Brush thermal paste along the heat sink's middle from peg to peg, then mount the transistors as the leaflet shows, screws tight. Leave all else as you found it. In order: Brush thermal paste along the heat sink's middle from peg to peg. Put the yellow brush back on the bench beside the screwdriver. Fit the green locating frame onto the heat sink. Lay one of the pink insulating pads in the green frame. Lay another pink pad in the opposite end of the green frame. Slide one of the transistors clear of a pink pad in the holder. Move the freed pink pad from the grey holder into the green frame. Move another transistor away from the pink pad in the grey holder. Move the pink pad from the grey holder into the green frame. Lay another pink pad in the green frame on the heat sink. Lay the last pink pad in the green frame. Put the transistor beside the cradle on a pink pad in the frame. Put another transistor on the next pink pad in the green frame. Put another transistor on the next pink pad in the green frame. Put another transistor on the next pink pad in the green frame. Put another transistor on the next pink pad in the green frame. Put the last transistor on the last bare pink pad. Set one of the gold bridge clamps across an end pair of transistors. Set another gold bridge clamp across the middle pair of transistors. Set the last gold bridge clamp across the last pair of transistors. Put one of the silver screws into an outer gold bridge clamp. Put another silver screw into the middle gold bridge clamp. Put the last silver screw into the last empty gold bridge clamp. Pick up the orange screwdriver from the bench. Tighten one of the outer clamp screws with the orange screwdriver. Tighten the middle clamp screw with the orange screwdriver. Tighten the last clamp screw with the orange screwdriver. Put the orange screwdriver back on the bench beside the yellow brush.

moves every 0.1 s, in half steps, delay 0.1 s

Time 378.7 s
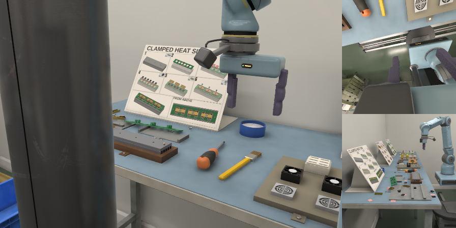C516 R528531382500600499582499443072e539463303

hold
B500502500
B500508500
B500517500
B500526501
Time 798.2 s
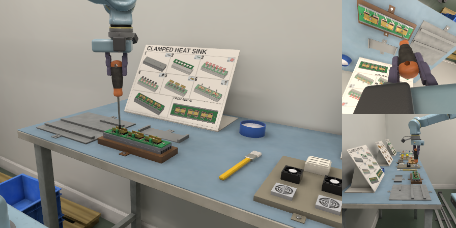C516 R465529456500600501401500515031e407463400

hold
R500508498498502500500
hold
R500508500
R500500502
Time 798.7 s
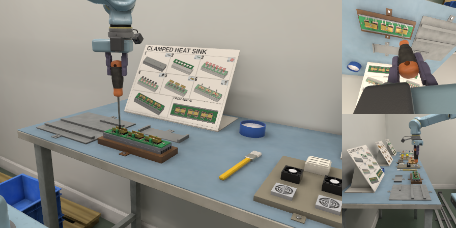C516 R465529456500600501402500520031e407463400

R500492504498496500500
R498492508498460500500
R496496510500418500500
R496500510500400500500
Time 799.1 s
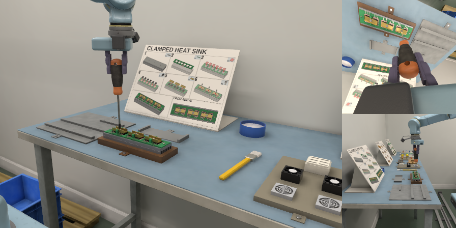C516 R464528458500600500401500489031e407463400

R490500508500398498500
R488502510498398498500
R490502508498398500500
R490502502500396500500
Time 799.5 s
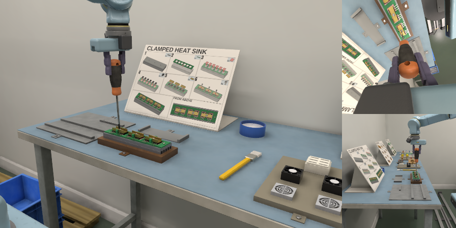C516 R462528459500600499437500423031e407463400

R488500500500396500500
R484498496500398498500
R486500498498400498500
R490500496498402500500
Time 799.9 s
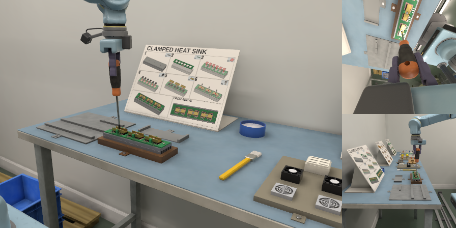C516 R459528459501600500509500400031e406463398

R492502494498400500500
R494502490500400500500
R492502488500402498500
R498502488500404500500
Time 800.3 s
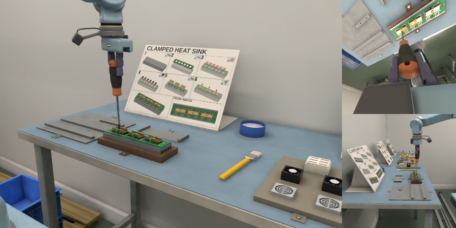C516 R458528457500600500574500433031e405462396

R500502488500404500500
R500502488500406498500
R502502488500404498500
R502502488500406498500
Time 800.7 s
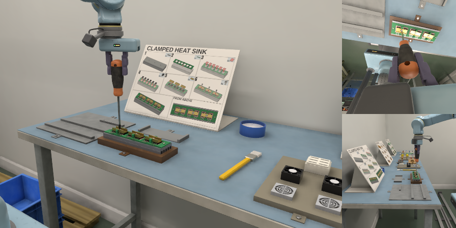C516 R458528454500600500600500500031e404462394

R506502494498408500500
R508502494498406500500
R510502492500404500500
R510500490502404498500
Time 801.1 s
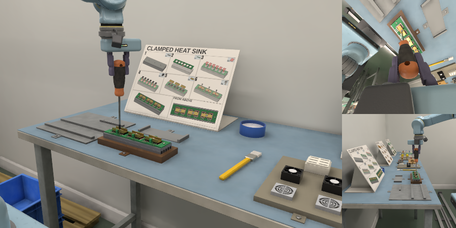C516 R460529453500600500576500565031e404462394

R510500494500404498500
R514500500498406500500
R514498502498406500500
R508502502500428498500
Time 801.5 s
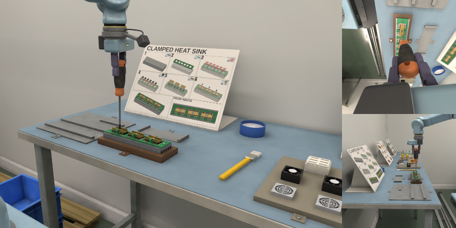C516 R462529452499600500514500599031e406462395

R504508502500466498500
R498510498500512500500
R490510498500558500500
R486510500498586500500
